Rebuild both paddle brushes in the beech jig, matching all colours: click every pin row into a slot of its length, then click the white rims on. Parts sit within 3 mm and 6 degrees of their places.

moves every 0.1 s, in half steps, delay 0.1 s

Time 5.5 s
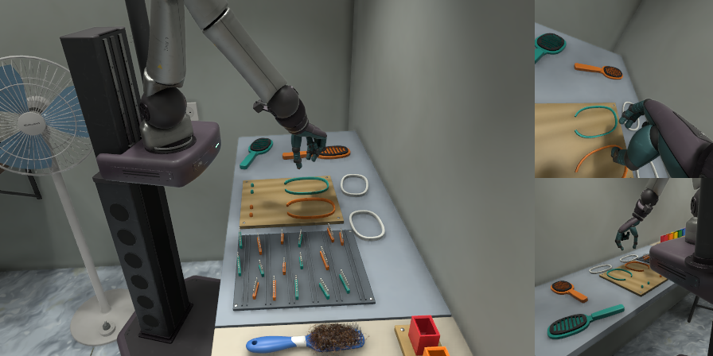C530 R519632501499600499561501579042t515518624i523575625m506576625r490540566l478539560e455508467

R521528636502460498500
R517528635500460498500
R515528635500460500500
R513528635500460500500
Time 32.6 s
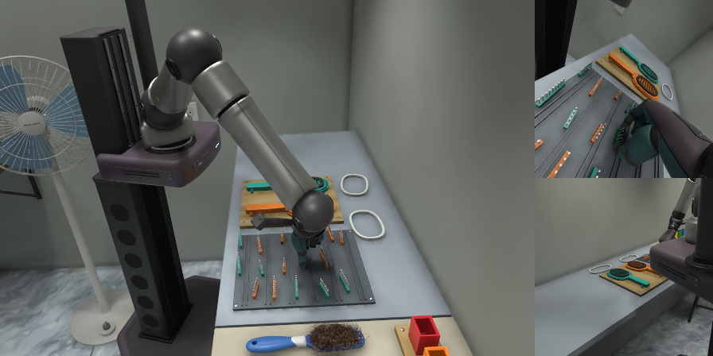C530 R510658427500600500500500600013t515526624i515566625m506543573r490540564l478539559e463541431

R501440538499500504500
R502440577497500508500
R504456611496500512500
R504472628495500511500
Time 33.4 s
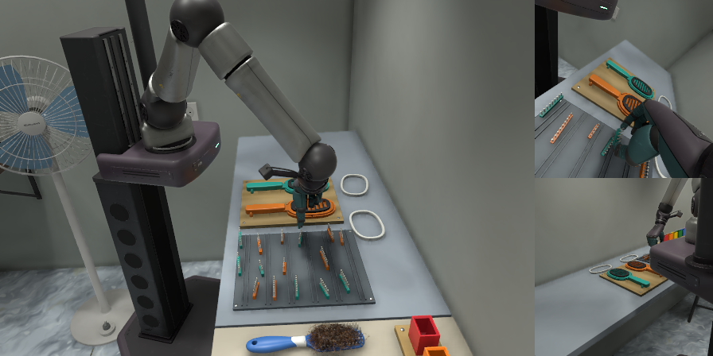C530 R511646451492600497500503600013t515526624i515566625m506543573r490540564l478539559e465527445

R504496638495500511500
R504496638496500512500
R506496638496500512500
R504496638496500512500
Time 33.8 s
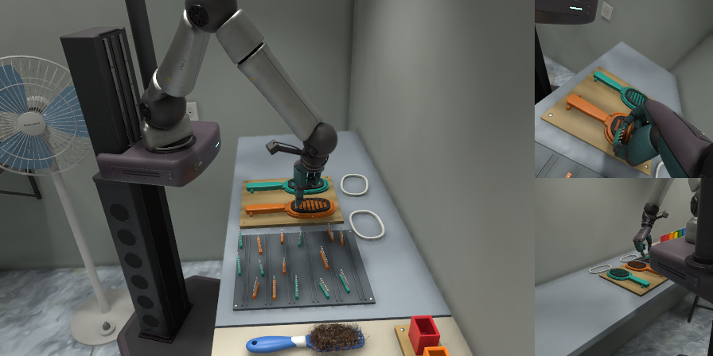C530 R511646474485599494500506600013t515526624i515566625m506543573r490540564l478539559e471523455

R504496638496500512500
R503500635496500512500
R499510621497502510500
R495524602
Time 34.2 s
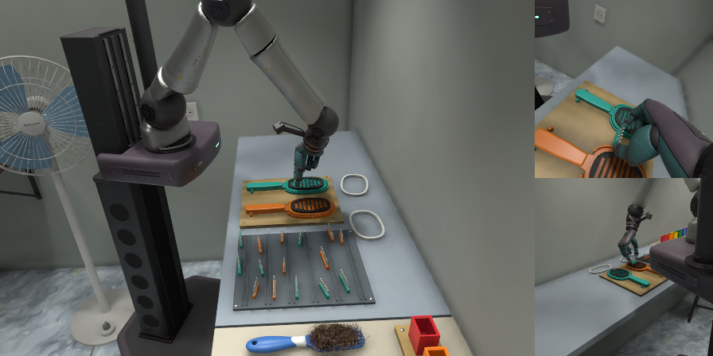C530 R512645500477597491500509600013t515526624i515566625m506543573r490540564l478539559e478522465

R491534567
R489536537500500502500e530522516
R490526513
R494512503500500500500
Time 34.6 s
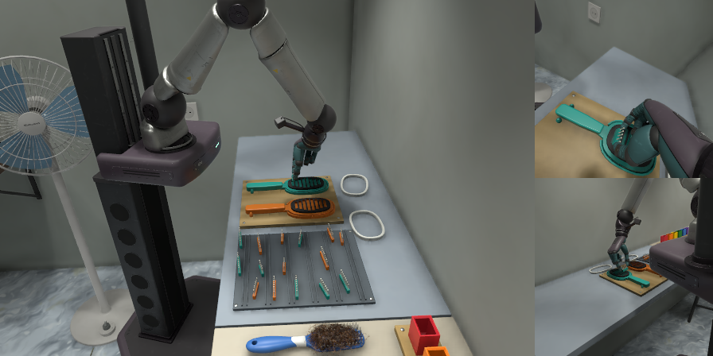C530 R512650514474596490500510599013t515526624i515566625m506543573r490540564l478539559e484525470

hold
hold
hold
hold
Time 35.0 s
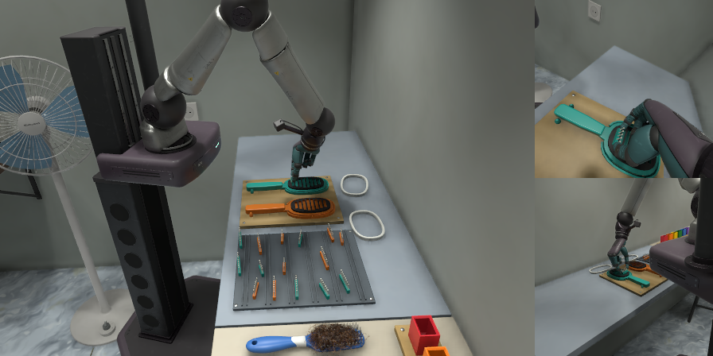C530 R511652514474596490500510599013t515526624i515566625m506543573r490540564l478539559e485526471

R498500498
R497500496
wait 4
R502502502
R505504505
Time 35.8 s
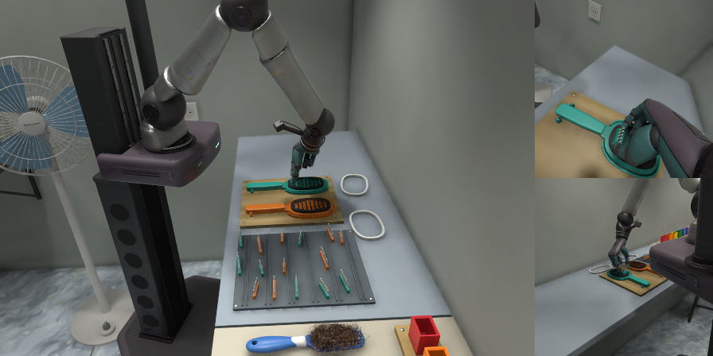C530 R511652514474596490500510599013t515526624i515566625m506543573r490540564l478539559e485526471

R507506507
R505506507500500498500
R498504504506498485500
R488502498512498471500
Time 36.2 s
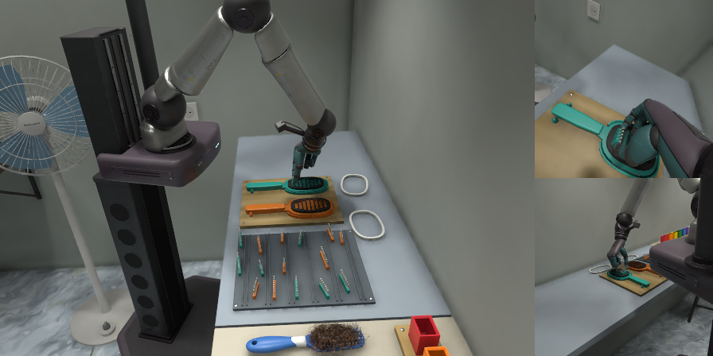C530 R512653515474596490500510599013t515526624i515566625m506543573r490540564l478539559e486527471

R481502491517498460500
R479504489515498460500
R485504492512498469500
hold
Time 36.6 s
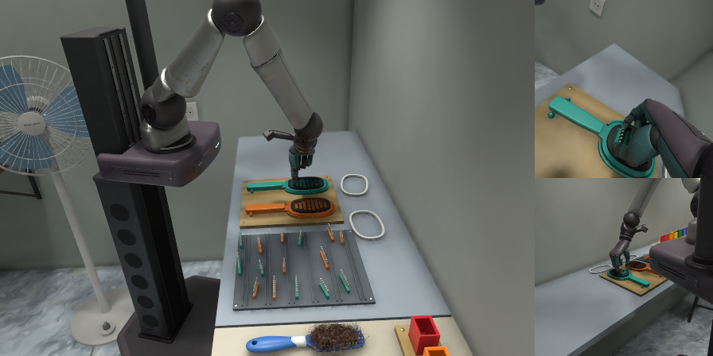C530 R511654515493600497500503600013t515526624i515566625m506543573r490540564l478539559e481527461

hold
hold
hold
R498500500t500504499i500497499m500500499l501500499
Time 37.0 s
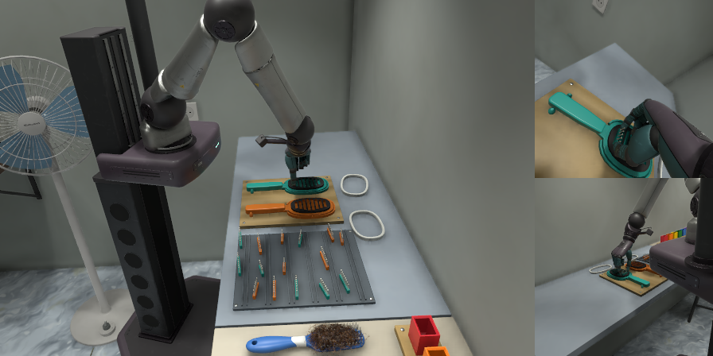C530 R510654514500600500499500600013t515526624i515566625m506543573r490540564l478539559e478528456

R498502500t501509498i501492498m500500498r500500499
R498510500t502514497i502487497m500500497r500500497l501501497
R498516500t502515496i502486496m500500497
R498516500m500500497r500500497
Rm500500497r500500497l500500498
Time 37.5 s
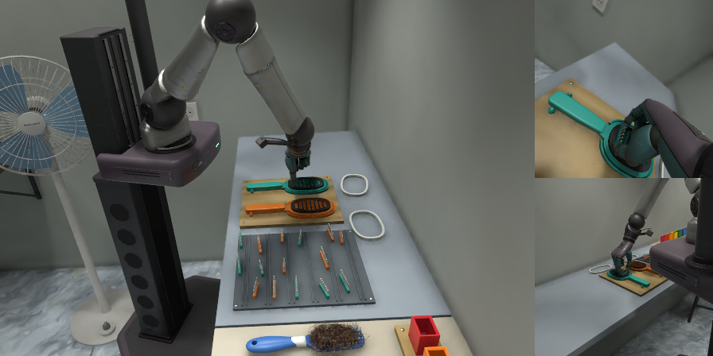C530 R510655514500600500499500600012t515527624i516565625m506543569r490540562l479540556e479529456

Rm500500497l500500498
Rt501510498i501492498m500500497r500501497l500500498
Rt501507499i501494499m500501498r500501499l500501498
hold
R498506500t500504500i500497500m500500501l500500501
R498502500t500501500i500499500r500499500l500499501
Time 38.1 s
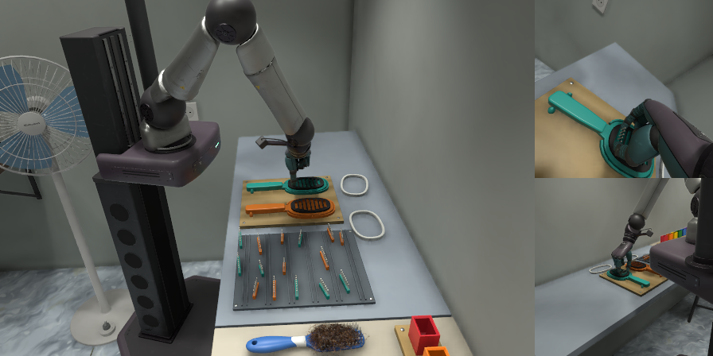C530 R510655514500600500499500600012t515527624i515565625m506544565r490541558l478541553e479529455

R498498500t500498500i500502500
R498494500t500497500i500503500
R498484498t500499500i500501500
R497464494500502500500t500498500i500502500
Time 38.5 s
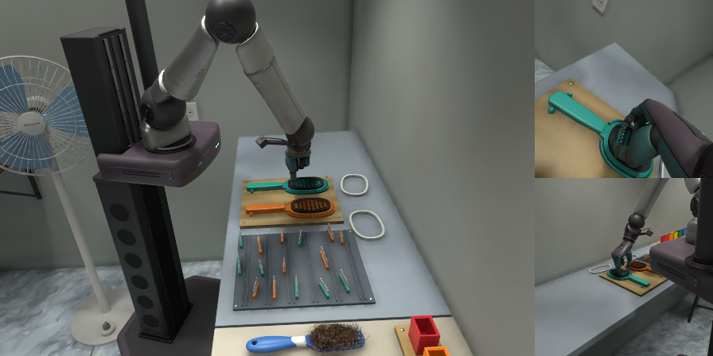C530 R510655514500600500499500600016t515525624i515568625m506544566r490540559l478540554e479529456

R498454471500504500500t500494500i500506500m500500502r500500503l501500502
R498454435500506500500i500507500m500500505r500500504e446462495
R499468399500508500500i500506500m500500506r500499503l500500502e444472481
R500484377500510500500m500500505r500500502l500500502
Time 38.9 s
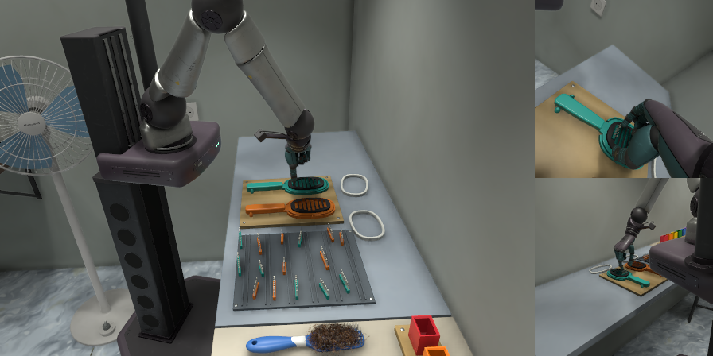C530 R510648508500600500502500600024t514520624i515574625m506543570r490540562l479540555e473524456

R501494369500510500500t501499500m500500503r500500502
R501500365500512500500m500500502r500500502l500500502
R501504365500510500500r500500502l500500502
R499504365500512500500r500500502
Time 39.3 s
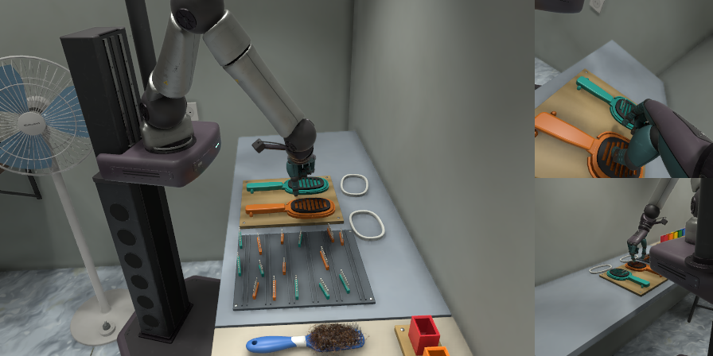C530 R511647486500600500508500600026t515519624i515576625m506543574r490540564l478540557e465522450

R499504367498510500500
R499504367498512500500l501500501e480516467
R500506375498510500500
R500510387500510500500
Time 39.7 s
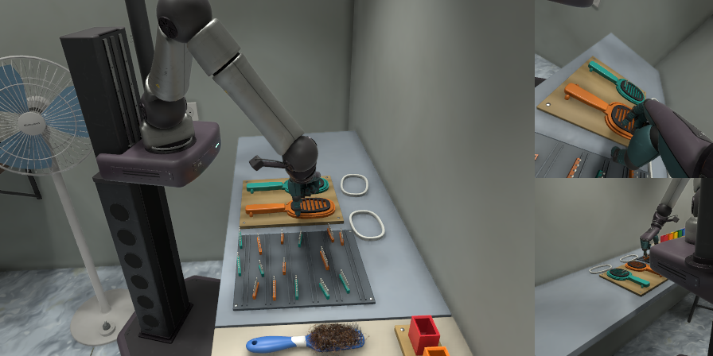C530 R511648464500600500515500599026t515518624i515576625m506543574r490540566l479540559e459525443

R500512409
R500518436
R499516464
R500512484
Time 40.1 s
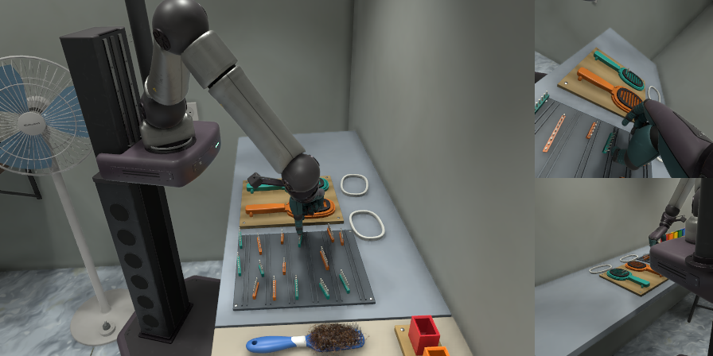C530 R511650449500600501518499598026t515518624i515576625m506543574r490540566l479540559e458529438

hold
hold
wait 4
R498498504
hold
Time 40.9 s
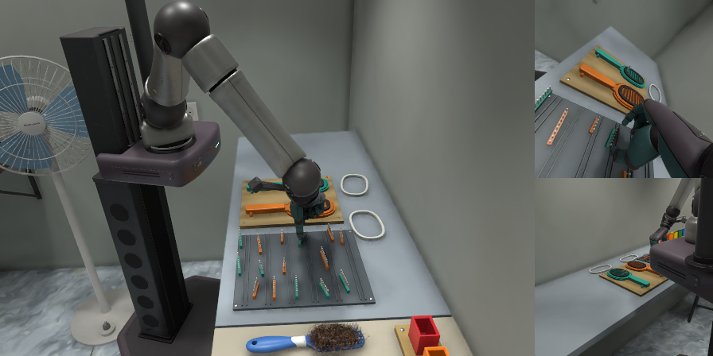C530 R511651447500600500518500598026t515518624i515576625m506543574r490540566l479540559e458531437

hold
hold
R496516501500502500500
R494530501500504502500
R492538501t500501500i500499500m500500499r500501500
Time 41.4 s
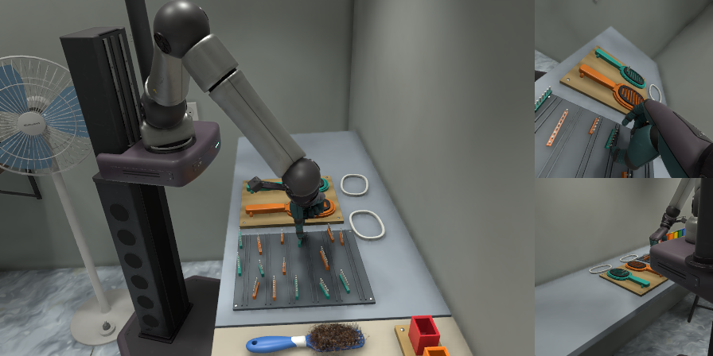C530 R511652448500600500518500598026t515518624i515576625m506543574r490540566l479540559e458531436

R496532499t499500500i500500501m500500501
R498520500t500501500i500499500m500500499
Rt500502500i500499500r500500499l500500499
R498502502i500497499m500500499r499500500l500499500
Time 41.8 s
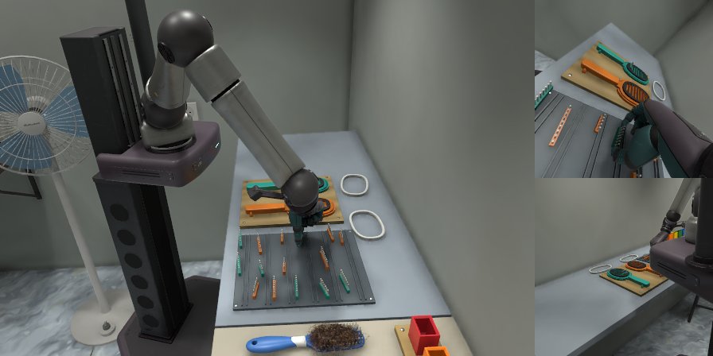C530 R510657448499600500520500598026t515519624i515576626m506543574r491540566l479540559e460534434

Rt500504500i500495500m500500501
Rt500504500
Rt500504500i500496500r500500501
Rt500501500i500499500
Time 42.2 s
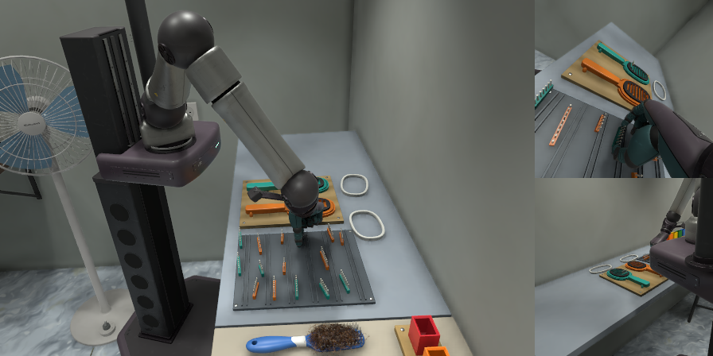C530 R510658448499600500520500598020t515522624i515572626m506543574r490540566l479539559e460535434

Rm500500499r500500499
Rm500500498l500501499
Rt500502500i500497500
Rr500500499
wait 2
R500476502i500498499
R499454510
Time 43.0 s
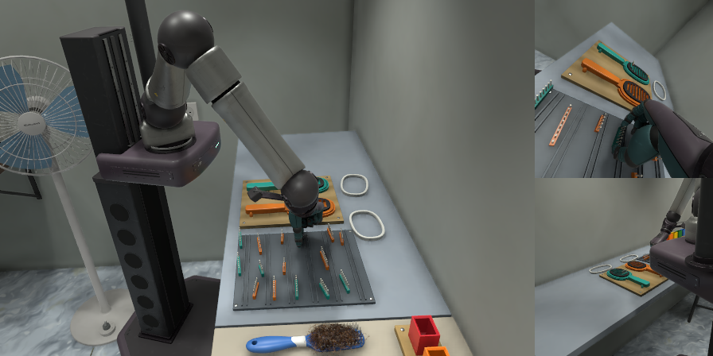C530 R510658448499600500520500598020t515522625i515571626m506543572r490540565l478540558e460535434

R503438541498496504500
R506440577497492510500
R510456614496490516500
R511472633498488518500e548468569
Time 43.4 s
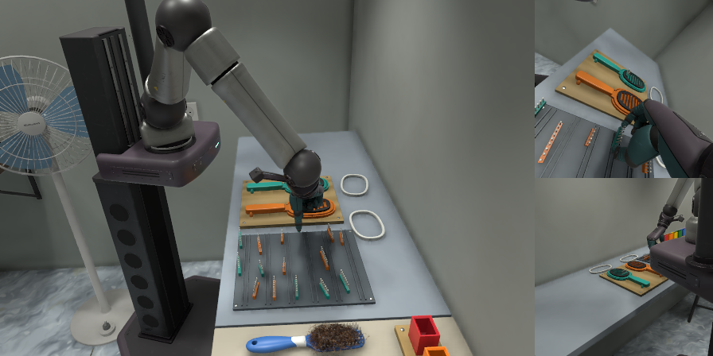C530 R511650453498600499518501598020t515522625i515571625m506543572r490540565l478540558e459528439

R510486638498488518500
R512492641496488518500
R510494640496488518500
R510494640494490515500
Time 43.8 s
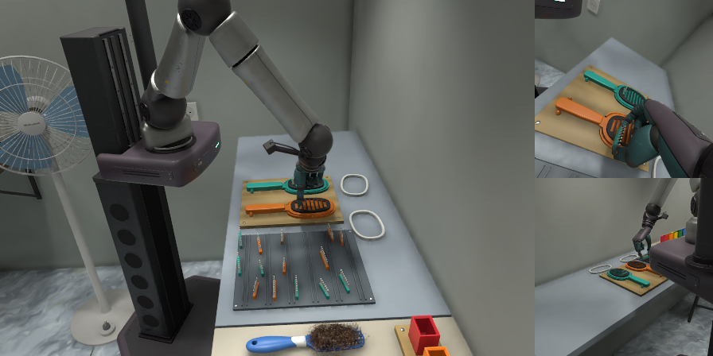C530 R513646478486599496510505599020t515522625i515571625m506543572r490540565l478540558e468523451

R510496640494490515500
R508500640496490516500
R506510628496490514500
R500522609497492510500
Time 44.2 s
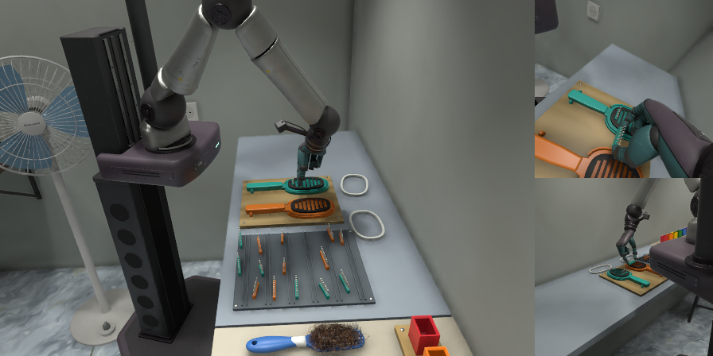C530 R515646502477597492503509600020t515522625i515571625m506543572r490540565l478540558e477523462

R495532572
R489534539500498502500
R492526513
hold
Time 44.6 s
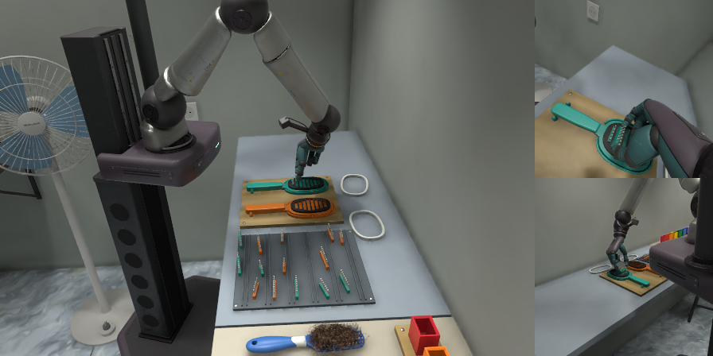C530 R514651514473596489500511599020t515522625i515571625m506543572r490540565l478540558e485527469

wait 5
R496498498
hold
hold
hold
R502502500
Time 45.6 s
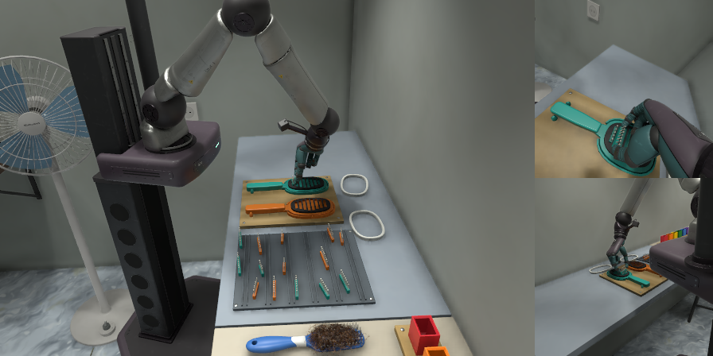C530 R514652514474596490500511599020t515522625i515571625m506543572r490540565l478540558e486528468

R504504502
R505506505
R505506507502500498500
R498506502506500487500
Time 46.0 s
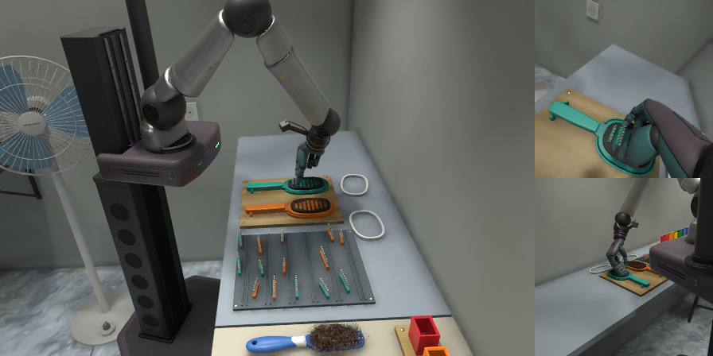C530 R514653514474596490500511599020t515522625i515571625m506543572r490540565l478540558e487529468

R490504497512498471500e473494460
R483504492515498460500
R481504491516498456500
R487504494512498467500
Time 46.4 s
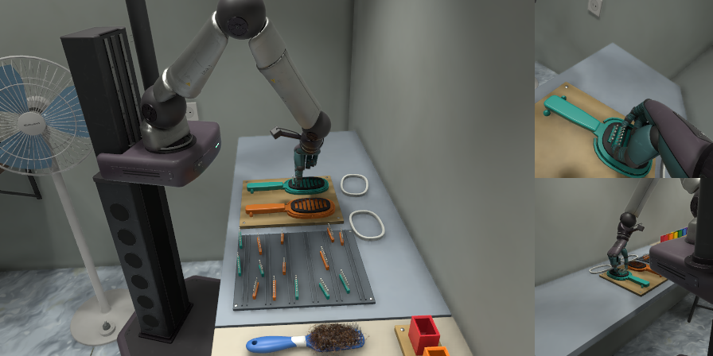C530 R514654514489599496500504600020t515522625i515571625m506543572r490540565l478540558e484528463

R492502497506500483500
hold
hold
hold
